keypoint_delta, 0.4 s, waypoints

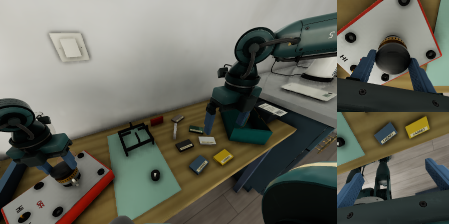R 169 234 269, 0 100 0, 94 0 33, 110. L -344 361 211, 0 100 0, 97 0 24, 58. Base. Camera 493, 0 57 82, 100 0 0

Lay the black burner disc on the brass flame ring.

R500500500 L500516500491500499510500504 B500500500
